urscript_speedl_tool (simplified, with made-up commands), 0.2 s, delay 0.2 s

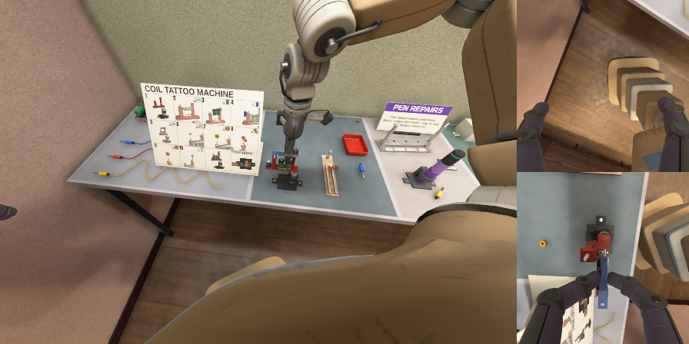R 84 371 340, 0 100 0, -12 0 -99, 4, tips 0 -9 146, 0 11 146. L -376 191 54, 0 100 0, 92 0 38, 126, tips 0 75 146, 0 -74 147. Base. Camera 1356, 0 81 59, 100 0 0

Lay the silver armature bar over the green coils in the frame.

right: speedl(in_tool([-0.003, -0.005, 0.012, 0.00, 0.00, 0.00]), a=5)
right: rq_move(255)
right: set_thumb([0.000, 0.000, 0.000])
right: set_index([0.000, 0.000, 0.000])
left: speedl(in_tool([0.000, 0.000, 0.000, 0.00, 0.00, 0.00]), a=5)
left: rq_move(0)
left: set_thumb([0.000, 0.000, 0.000])
left: set_index([0.000, 0.000, 0.000])
set_base([0.000, 0.000, 0.00])
